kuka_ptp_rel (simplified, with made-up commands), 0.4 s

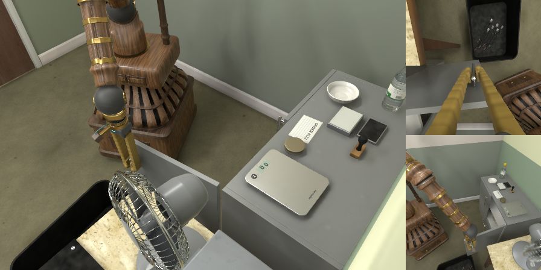R joints -24 38 106 1 37 -139, 771 334 725, -2 0 -100, -31 -95 0, 11. Camera 1451 838 1709, -65 -21 -73, -26 96 -5

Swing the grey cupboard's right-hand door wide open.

PTP_REL {A1 0.68, A2 0.65, A3 -1.49, A4 -0.21, A5 0.41, A6 -3.49}
GRIP(0.3)
